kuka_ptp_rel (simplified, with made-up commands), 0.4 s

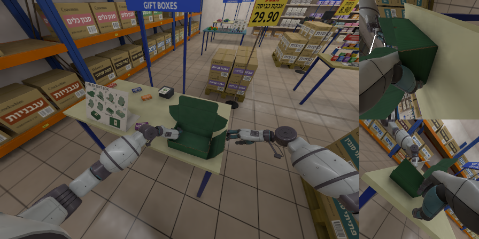R joints 36 53 -29 95 112 -53 -86, 649 -263 871, 31 36 -88, 11 91 41, 50, tips 21 23 153, 30 93 154, 6 93 154. L joints 34 36 -33 100 62 -37 -100, 724 124 817, 84 -8 -54, 15 98 9, 4, tips 22 -50 152, 30 -75 152, 6 -74 156. Torso joints 522. Base. Head 8 45. Camera 163 11 1499, 70 10 -71, 14 -99 0

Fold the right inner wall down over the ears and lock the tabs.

R: PTP_REL {A1 1.78, A2 -0.71, A3 -2.04, A4 4.89, A5 -5.21, A6 4.97, A7 3.03}
R: GRIP(50.2)
L: GRIP(0.0)
